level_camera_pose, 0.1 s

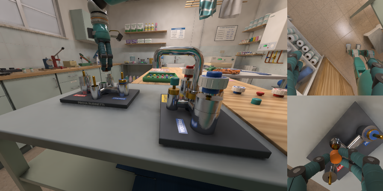R -159 31 434, 0 100 -3, 55 -3 -83, 15, tips 0 -17 145, 12 14 146, -12 16 147. L -421 -106 -172, 0 100 0, 79 0 62, 126, tips 0 75 145, 12 -74 147, -12 -74 147. Base. Head -38 20. Camera 1010, 0 34 94, 100 0 0
R460508358500600497555497417015t500500500i500500500m500500500 L395473207500600500579500562126t500500500i500500500m500500500 B500500500 E500500

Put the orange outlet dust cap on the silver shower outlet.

R463509360497600495555498417000t500515494i500490496m500487495 E501500
